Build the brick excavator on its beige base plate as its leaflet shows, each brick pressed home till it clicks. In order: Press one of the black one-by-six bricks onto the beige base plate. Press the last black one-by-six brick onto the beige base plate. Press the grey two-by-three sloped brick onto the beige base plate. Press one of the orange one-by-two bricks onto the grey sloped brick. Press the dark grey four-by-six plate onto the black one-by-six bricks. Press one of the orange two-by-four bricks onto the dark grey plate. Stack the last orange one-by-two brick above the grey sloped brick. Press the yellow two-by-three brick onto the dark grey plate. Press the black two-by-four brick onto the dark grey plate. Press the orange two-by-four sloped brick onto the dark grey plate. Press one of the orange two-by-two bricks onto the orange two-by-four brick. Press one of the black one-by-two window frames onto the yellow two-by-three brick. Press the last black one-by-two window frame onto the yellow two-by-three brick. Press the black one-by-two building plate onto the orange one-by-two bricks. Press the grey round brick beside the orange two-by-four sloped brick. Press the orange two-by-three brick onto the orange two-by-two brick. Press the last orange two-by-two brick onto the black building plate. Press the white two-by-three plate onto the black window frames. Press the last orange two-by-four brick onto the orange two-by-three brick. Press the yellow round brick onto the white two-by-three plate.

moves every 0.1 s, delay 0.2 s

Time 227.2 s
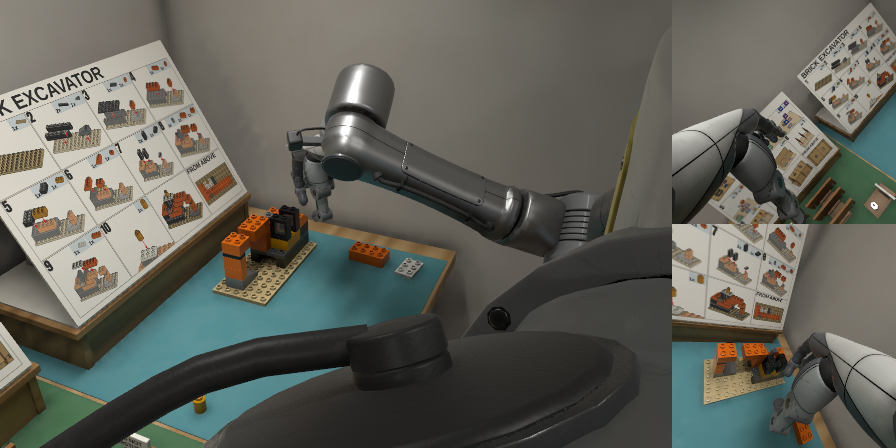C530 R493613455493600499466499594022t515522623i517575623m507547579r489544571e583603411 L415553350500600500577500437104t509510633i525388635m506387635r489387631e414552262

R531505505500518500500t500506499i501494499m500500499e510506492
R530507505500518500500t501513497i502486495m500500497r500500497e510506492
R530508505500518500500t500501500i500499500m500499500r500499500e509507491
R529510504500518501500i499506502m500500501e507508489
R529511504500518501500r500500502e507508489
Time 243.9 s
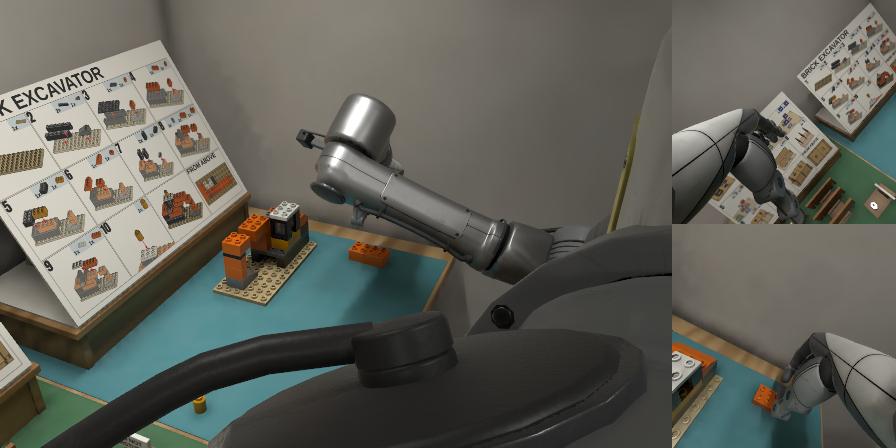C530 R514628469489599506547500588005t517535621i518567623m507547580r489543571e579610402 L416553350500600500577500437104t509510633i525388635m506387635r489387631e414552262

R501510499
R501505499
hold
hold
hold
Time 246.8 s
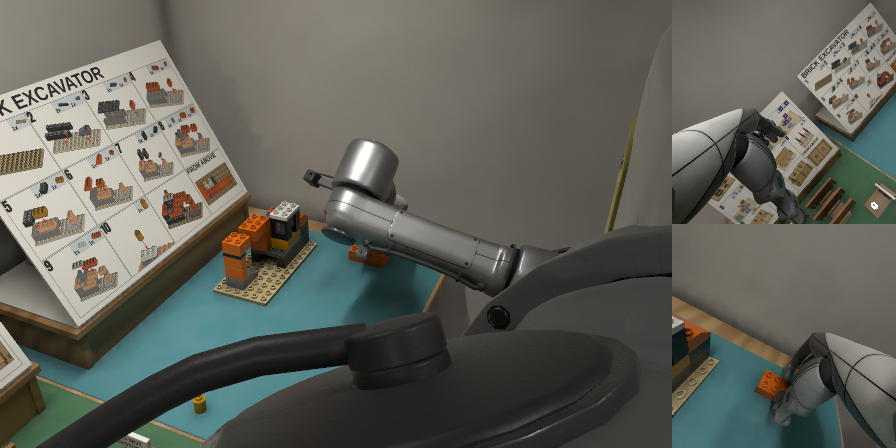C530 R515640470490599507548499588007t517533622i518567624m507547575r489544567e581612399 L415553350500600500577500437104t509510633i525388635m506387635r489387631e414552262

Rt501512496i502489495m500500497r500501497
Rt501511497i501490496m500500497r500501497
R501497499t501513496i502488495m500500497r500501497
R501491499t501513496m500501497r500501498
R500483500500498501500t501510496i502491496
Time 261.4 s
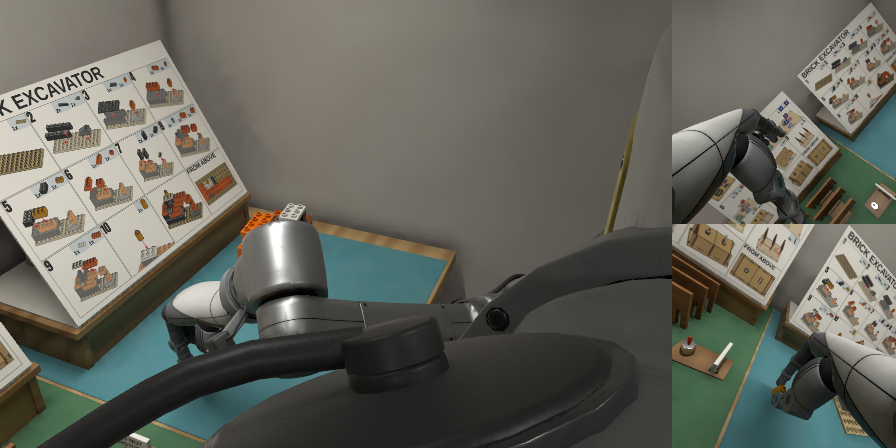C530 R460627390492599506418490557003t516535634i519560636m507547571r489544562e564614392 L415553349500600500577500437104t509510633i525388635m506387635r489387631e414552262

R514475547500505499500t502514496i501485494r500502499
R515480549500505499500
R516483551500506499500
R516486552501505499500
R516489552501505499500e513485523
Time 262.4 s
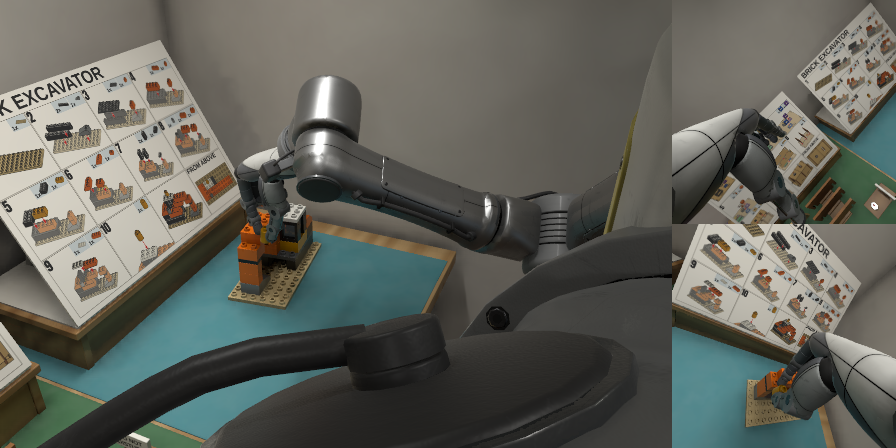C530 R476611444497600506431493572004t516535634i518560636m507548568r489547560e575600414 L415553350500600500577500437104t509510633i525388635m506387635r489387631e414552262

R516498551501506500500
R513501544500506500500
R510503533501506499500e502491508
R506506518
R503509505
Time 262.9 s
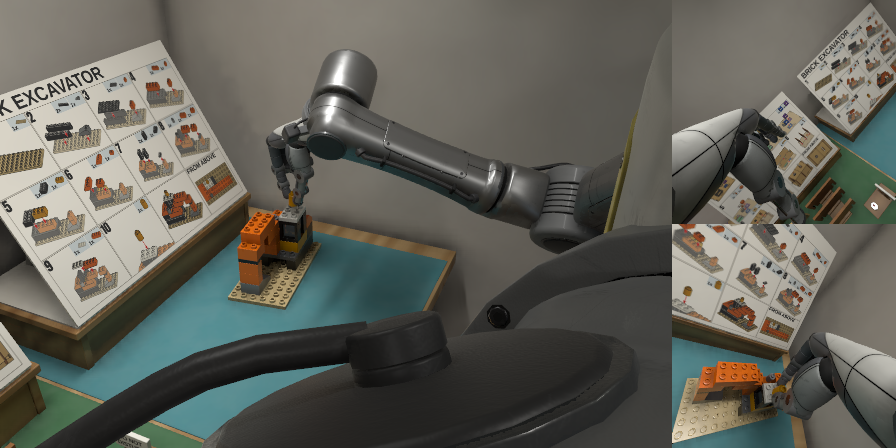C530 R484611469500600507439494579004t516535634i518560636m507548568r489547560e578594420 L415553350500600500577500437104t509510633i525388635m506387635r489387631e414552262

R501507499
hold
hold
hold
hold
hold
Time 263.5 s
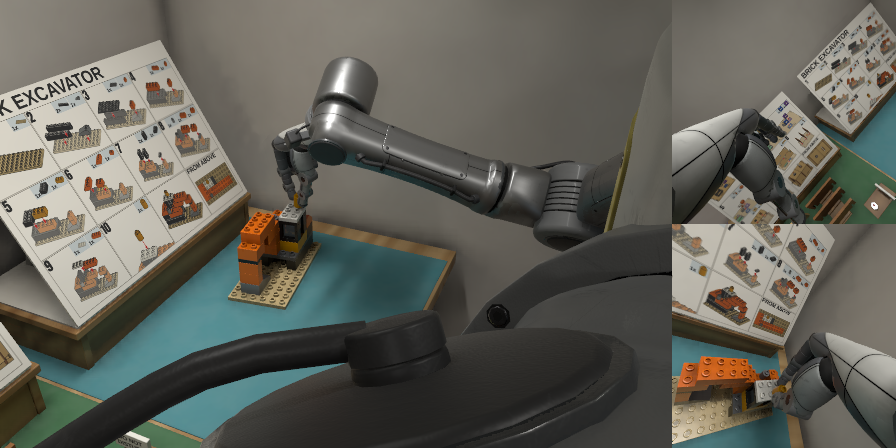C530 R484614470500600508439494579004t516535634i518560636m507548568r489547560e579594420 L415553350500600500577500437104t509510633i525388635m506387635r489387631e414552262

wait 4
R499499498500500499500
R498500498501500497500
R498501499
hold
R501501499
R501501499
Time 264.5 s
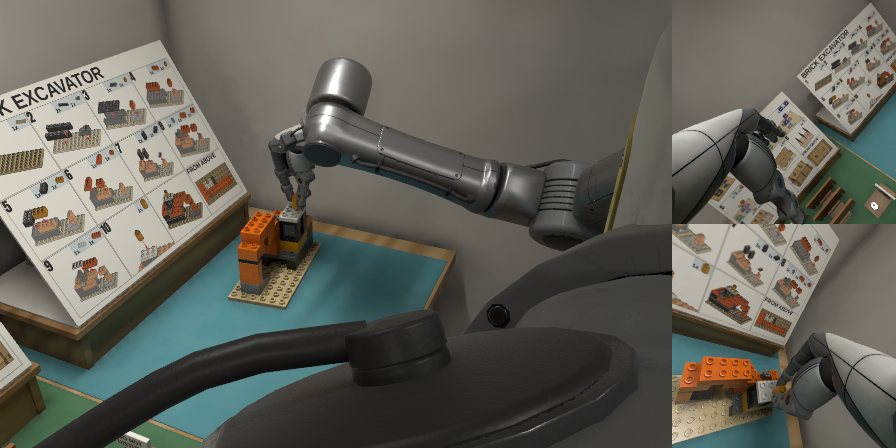C530 R483615470503600508439495579004t516535634i518560636m507548568r489547560e578594420 L415553350500600500577500437104t509510633i525388635m506387635r489387631e414552262

R500501500
hold
R501500500
R503499499
R503499497
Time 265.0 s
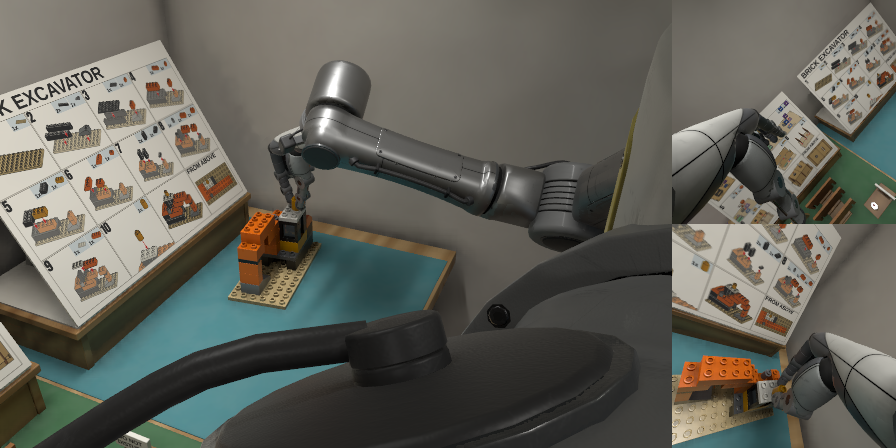C530 R483615470503600508439495579004t516535634i518560636m507548568r489547560e578594420 L415553350500600500577500437104t509510633i525388635m506387635r489387631e414552262

R501499497
R499500499
R498501501
R500502500
R501503499
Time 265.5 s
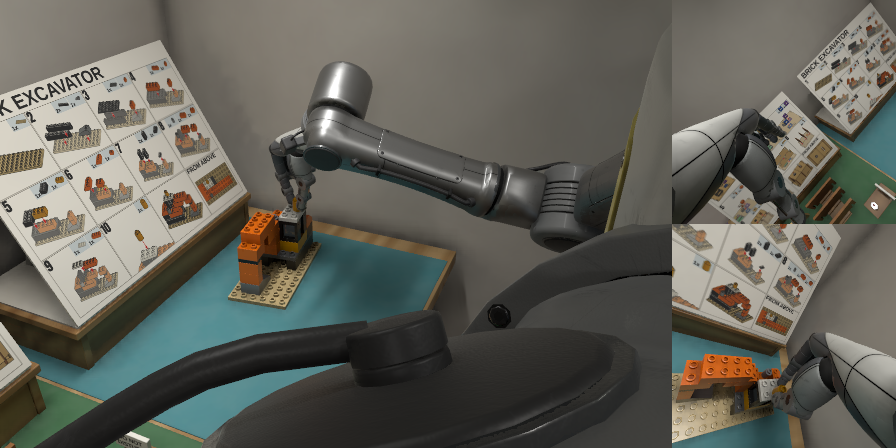C530 R483616470502600508439495579004t516535634i518560636m507548568r489547560e578594420 L415553350500600500577500437104t509510633i525388635m506387635r489387631e414552262

R501505500
R501505500
hold
hold
R501499500
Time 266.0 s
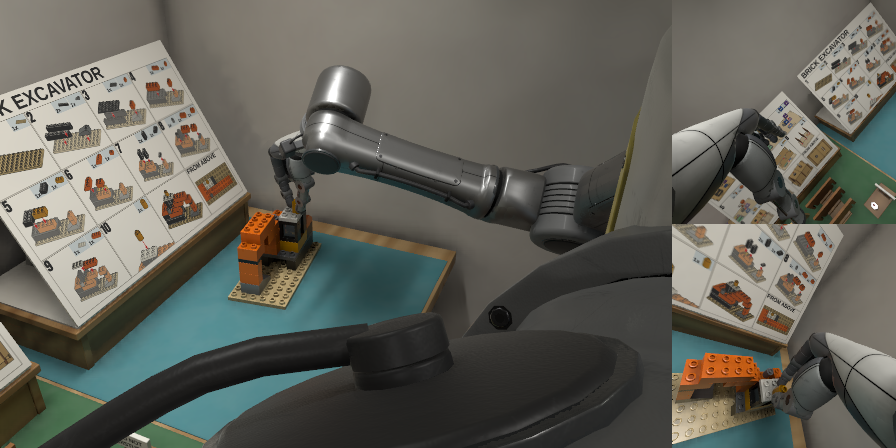C530 R483617470502600508439495579003t516535634i518560635m507548568r489547560e578595419 L415553350500600500577500437104t509510633i525388635m506387635r489387631e414552262

hold
hold
hold
R501499499
hold
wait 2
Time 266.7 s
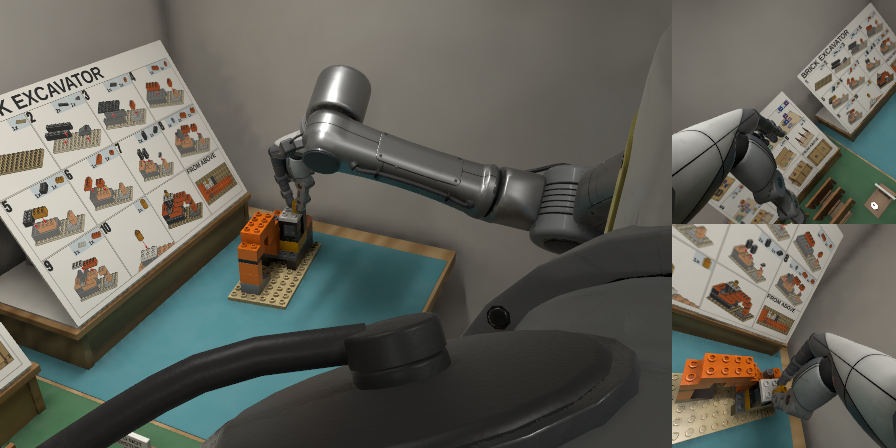C530 R483617470503600508439495579004t516534634i518560635m507548568r489547560e578595419 L415553350500600500577500437104t509510633i525388635m506387635r489387631e414552262

Rt501511497i501490497
Rt500503499i500497499
Rt500499500i500501500
hold
Rt500499500
Rt500499500i500501500
Rt500497500i500503500
Rt499493500i499510499m500500502r500499503
Rt499491500i499513499m500499508r500497507
Rt498489500i499514500m500499505r500497507
Rt498489500i499512500m500497505r500499506
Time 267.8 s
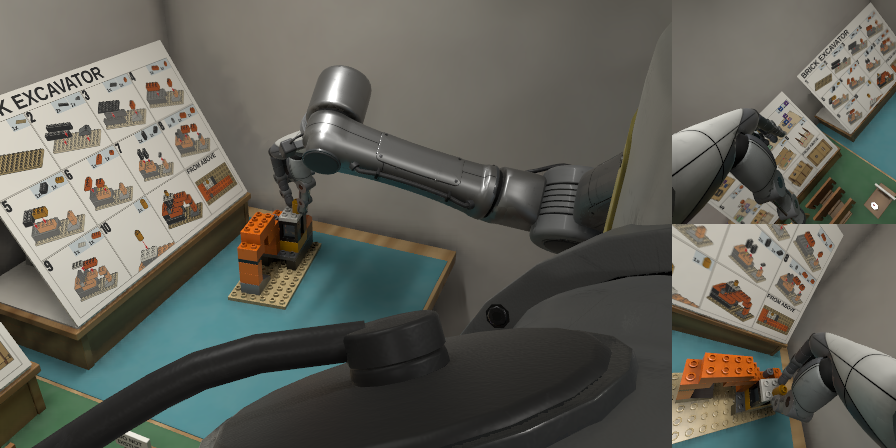C530 R483617470503600508439495579014t515528634i517568635m507548569r489546562e578595419 L415553350500600500577500437104t509510633i525388635m506387635r489387631e414552262

Rt498489500i500511500m500500506r500500504
Rt498489500i500511500r500500503
Rt498489500i500511501
Rt498489500i500511501
Rt499491500i500509500
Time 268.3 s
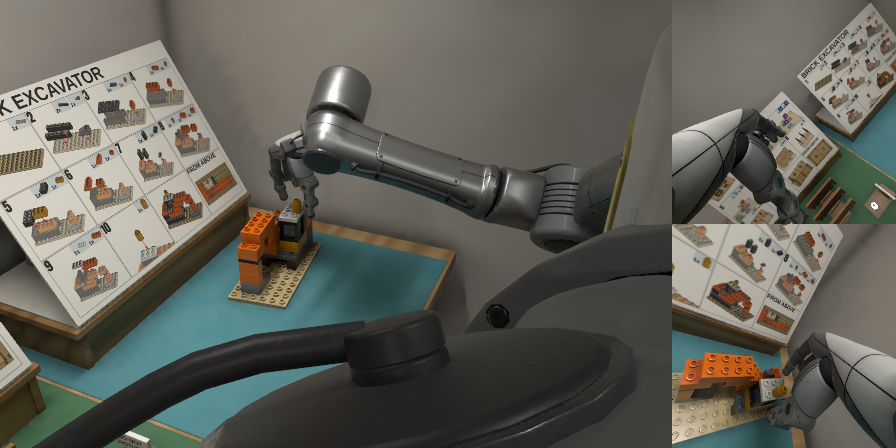C530 R483617470502600508439495579040t512511634i516588635m507547579r489544571e578595419 L415553350500600500577500437104t509510633i525388635m506387635r489387631e414552262

Rt499496499
Rm499500501
R500497499t500502500
R501492500
R502485500
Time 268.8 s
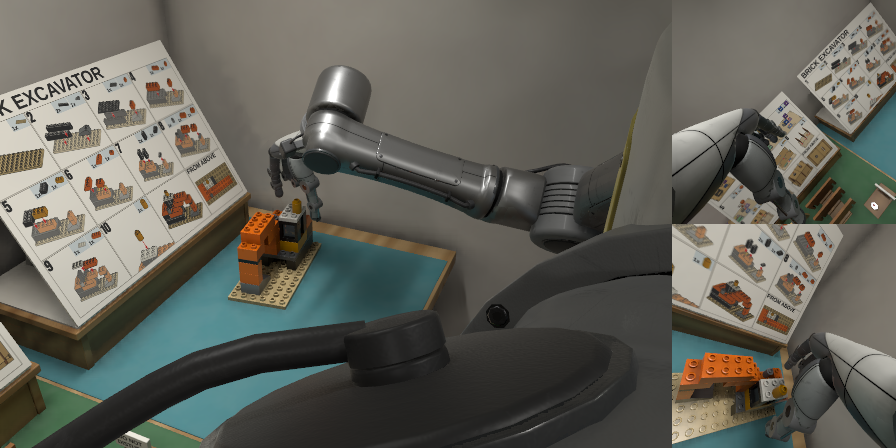C530 R483617470503600508439495579055t511502633i516598636m507547580r489544571e578595419 L415553350500600500577500437104t509510633i525388635m506387635r489387631e414552262

R502477499
R505470497499500500500
R514464493
R524464490498500500500
R534471486496500501500
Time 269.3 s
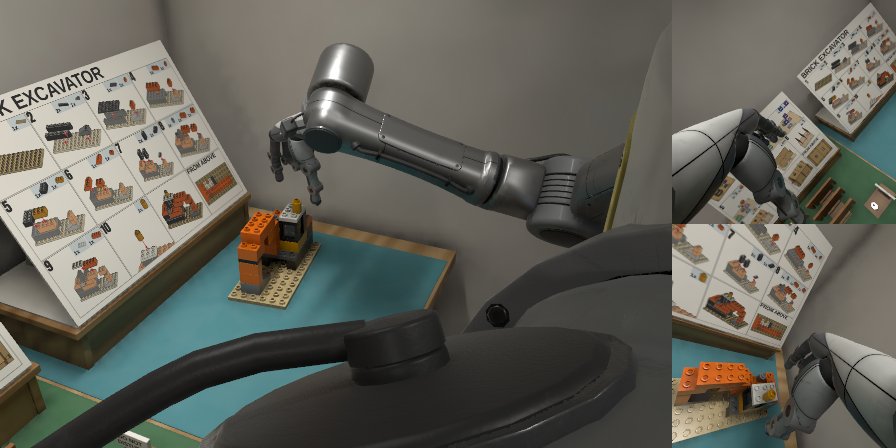C530 R485606469502600508439495579053t511503634i516599636m506547580r489544571e578591422 L415553350500600500577500437104t509510633i525388635m506387635r489387631e414552262

R540479483496500501500
R538488484496500501500
R532494487496500500500
R523498490
R515500493498500500500
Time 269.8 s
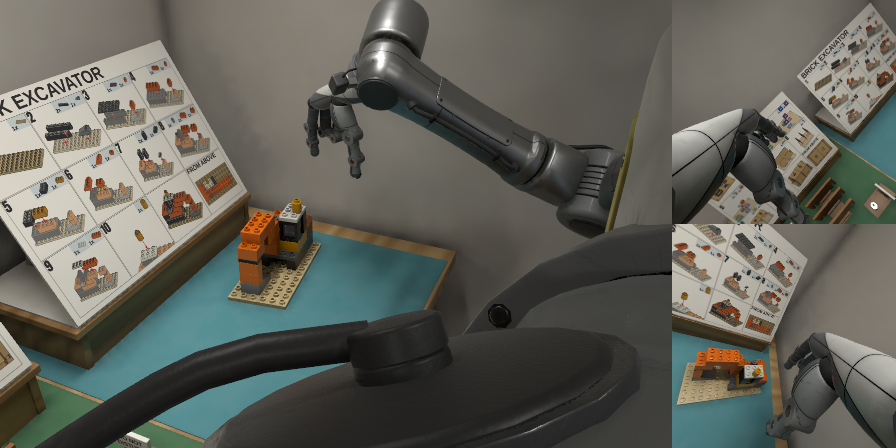C530 R502594461500600503439498579053t511503634i516599636m506547580r489544571e592592422 L416553350500600500577500437104t509510633i525388635m506387635r489387631e414552262

R510499496
R506499497
hold
hold
hold
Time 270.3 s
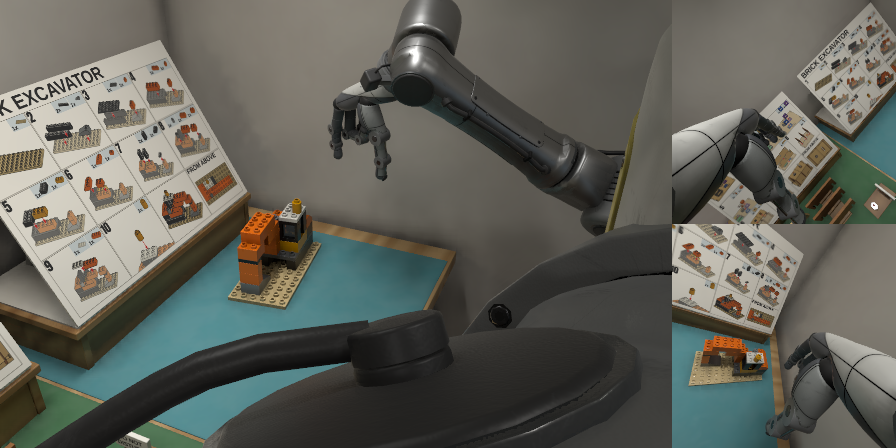C530 R509594459499600500439499579053t511503634i516599635m506547580r489544571e596593420 L416553350500600500577500437104t509510633i525388635m506387635r489387631e414552262

hold
hold
hold
hold
hold
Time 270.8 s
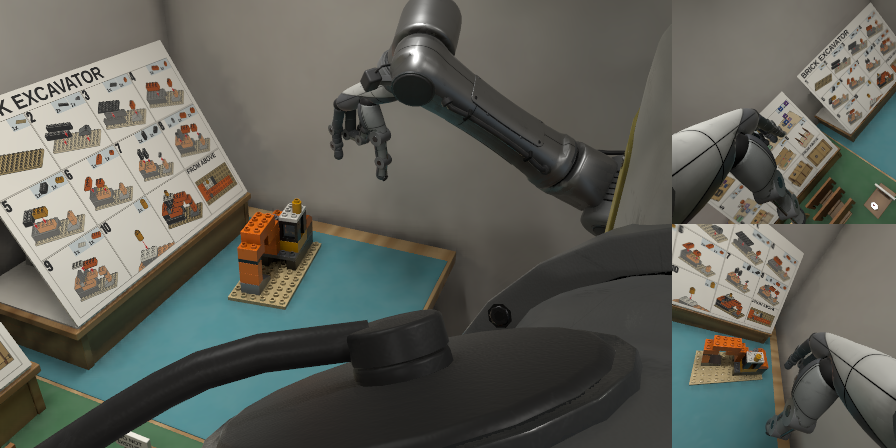C530 R509594459500600500439500579053t511503634i516599636m506547580r489544571e596593421 L416553350500600500577500437104t509510633i525388635m506387635r489387631e414552262

hold
hold
hold
hold
hold
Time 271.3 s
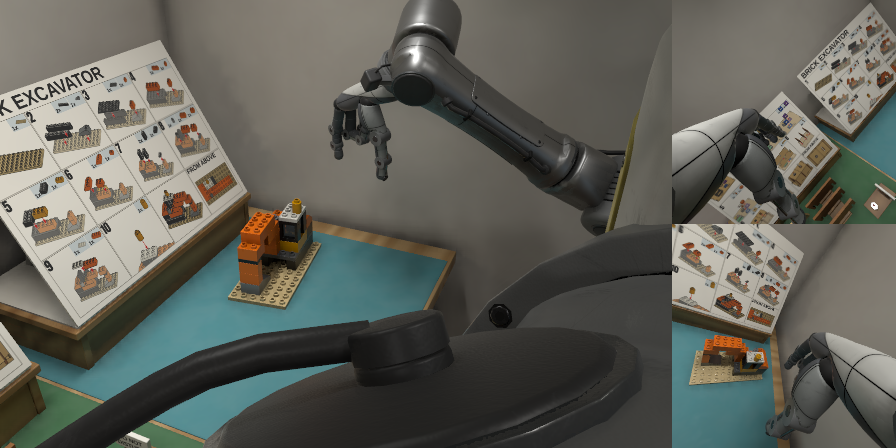C530 R509594459500600500439500579053t511503634i516599635m506547580r489544571e596593421 L416553350500600500577500437104t509510633i525388635m506387635r489387631e414552262

done
